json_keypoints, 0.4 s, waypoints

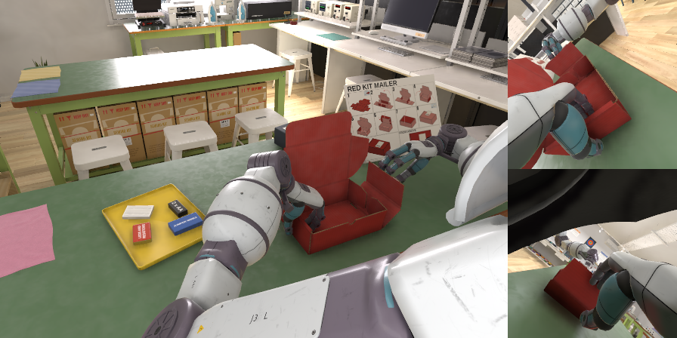R 637 -316 99, 15 72 -67, -5 68 73, 61, tips 22 17 153, 30 98 155, 5 98 155. L 649 10 26, 13 3 -99, 7 100 4, 50, tips 21 -23 153, 30 -93 155, 6 -93 154. Base. Camera 54 486 685, 75 -41 -53, -48 -88 -1
{"right": {"points": [618.9, -402.5, 179.6, 639.3, -343.1, 69.7, 635.2, -287.9, 128.3], "thumb": [21.9, 16.9, 153.1], "index": [30.0, 98.1, 154.9], "middle": [5.4, 97.8, 154.5]}, "left": {"points": [633.2, 6.3, 145.2, 651.6, 44.5, 27.6, 646.6, -25.2, 25.0], "thumb": [21.1, -22.6, 153.1], "index": [30.1, -93.0, 154.8], "middle": [5.9, -93.0, 154.0]}, "base": [0.0, 0.0, 0.000]}

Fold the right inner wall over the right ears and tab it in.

{"right": {"points": [623.2, -353.2, 175.8, 643.5, -293.4, 66.1, 639.4, -238.4, 125.0], "thumb": [21.6, 16.5, 153.1], "index": [30.0, 98.3, 154.9]}, "left": {"points": [634.3, 5.7, 139.2, 651.2, 45.8, 21.7, 646.1, -26.0, 18.5], "thumb": [21.4, -23.7, 153.7], "index": [30.3, -98.2, 155.7]}, "base": [0.0, 0.3, 0.000]}
